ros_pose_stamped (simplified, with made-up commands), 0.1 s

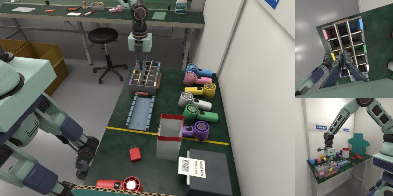R 398 375 865, 0 2 -100, 100 1 0, 2. Base. Camera 555 -301 1362, -14 70 -71, 98 18 -1
pose: {position: {x: 0.3975, y: 0.3754, z: 0.8651}, orientation: {x: -0.702, y: -0.712, z: -0.007, w: 0.004}}
gripper: {position: 0.0017}
base: {forward: 0.0000, left: 0.0000, turn_left: 0.000}

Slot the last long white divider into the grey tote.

pose: {position: {x: 0.3975, y: 0.3754, z: 0.8641}, orientation: {x: -0.702, y: -0.712, z: -0.007, w: 0.004}}
gripper: {position: 0.0172}
